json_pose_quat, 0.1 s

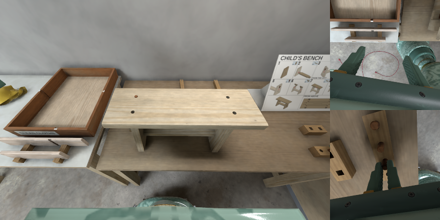R 347 -733 820, 1 1 -100, -100 1 -1, 10. L 368 404 1161, 1 0 -100, -22 -97 0, 77. Base. Head 0 52. Camera 156 0 1328, 61 0 -79, 0 -100 0
{"right": {"position": [0.347, -0.733, 0.820], "rotation": [0.006, -0.705, 0.709, -0.002], "gripper": 0.010}, "left": {"position": [0.368, 0.404, 1.161], "rotation": [0.001, 0.994, -0.113, 0.008], "gripper": 0.077}, "base": [0.000, 0.000, 0.000], "head": [0.002, 0.908]}

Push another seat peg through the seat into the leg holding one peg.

{"right": {"position": [0.347, -0.733, 0.826], "gripper": 0.000}}
